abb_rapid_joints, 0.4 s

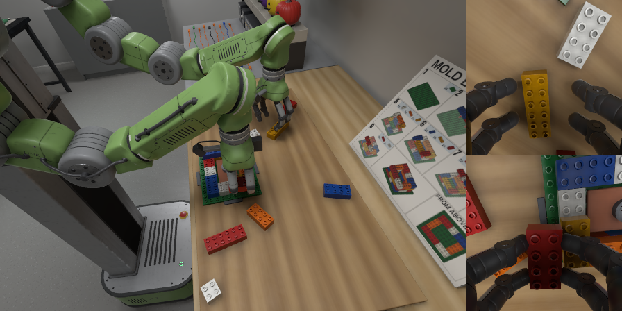R joints 1 -23 68 72 110 160 20, 454 -204 893, 2 0 -100, 2 100 0, 24, tips 19 -20 145, 18 21 146, -18 21 145, -18 -20 145. L joints -17 23 33 54 125 142 92, 580 42 874, -1 0 -100, -64 77 1, 50, tips 18 33 146, 18 -33 146, -18 -33 147, -18 33 147. Torso joints 694. Base. Camera 439 -561 1356, 1 70 -72, 99 -10 -9
T_ROB_R: MoveAbsJ [0.8,-22.7,68.5,72.3,109.5,159.7,19.7], vmax, fine, tool0;
T_ROB_R: g_MoveTo 24.5;
T_ROB_R: Set_thumb [18.9,-19.6,145.4];
T_ROB_R: Set_index [18.4,20.9,145.7];
T_ROB_R: Set_middle [-18.4,20.6,145.5];
T_ROB_R: Set_ring [-18.4,-19.9,145.4];
T_ROB_L: MoveAbsJ [-17.2,23.1,32.6,53.7,124.8,142.0,91.5], vmax, fine, tool0;
T_ROB_L: g_MoveTo 49.8;
T_ROB_L: Set_thumb [18.2,32.6,146.2];
T_ROB_L: Set_index [18.4,-33.1,146.1];
T_ROB_L: Set_middle [-18.4,-32.9,146.7];
T_ROB_L: Set_ring [-18.4,32.7,146.5];
Set_torso [694.0];
Set_base [0.0,0.0,0.0];

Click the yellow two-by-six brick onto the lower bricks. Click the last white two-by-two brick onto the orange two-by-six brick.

T_ROB_R: MoveAbsJ [-4.7,-37.3,74.0,81.0,107.0,162.4,18.5], vmax, fine, tool0;
T_ROB_R: g_MoveTo 9.7;
T_ROB_R: Set_thumb [18.8,12.2,127.9];
T_ROB_R: Set_index [18.4,-24.8,117.2];
T_ROB_R: Set_middle [-18.4,-24.0,117.7];
T_ROB_R: Set_ring [-18.4,24.1,117.7];
T_ROB_L: MoveAbsJ [-15.4,30.4,23.7,51.3,130.7,133.3,100.8], vmax, fine, tool0;
T_ROB_L: g_MoveTo 50.0;
T_ROB_L: Set_thumb [18.1,32.7,146.1];
T_ROB_L: Set_index [18.4,-33.2,146.1];
T_ROB_L: Set_middle [-18.4,-33.1,146.7];
Set_base [0.0,0.1,0.0];
